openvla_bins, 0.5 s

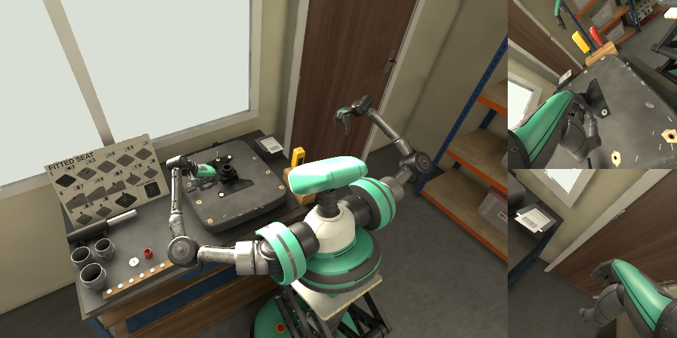R 418 -195 1481, 11 67 74, -40 -65 65, 62, tips 15 9 124, 21 85 126, 4 86 125, -12 86 122, -28 87 110. L -188 79 1335, 1 69 73, -83 41 -38, 5, tips 18 -32 107, 18 -59 108, 6 -45 64, -10 -42 58, -21 -41 52. Base. Camera 1914, 2 -71 -71

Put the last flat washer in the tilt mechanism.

128 128 128 128 128 128 165 128 128 128 128 128 128 128 128 128 128 128 128 128 128 128 172 105 138 128 126 125 0 128 128 128 128 128 128 128 128 128 128 128 128 128 128 128 128 128 128
